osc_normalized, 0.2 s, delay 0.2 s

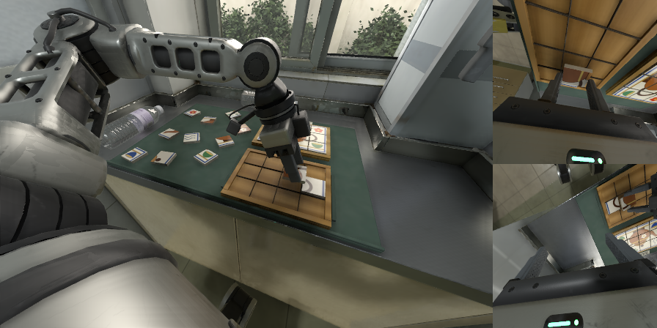R 399 -99 261, 0 0 -100, 0 100 0, 110. L 380 104 59, 12 -42 -90, 96 27 1, 46. Base. Head 34 42. Camera 109 47 300, 61 42 -67, 56 -83 0

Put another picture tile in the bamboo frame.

[0.000, 0.000, 0.000, 0.000, 0.000, 0.000, -1.00, 0.000, 0.004, -0.022, 0.000, 0.000, 0.000, 0.27, 0.000, 0.000, 0.000, 0.000, 0.000]
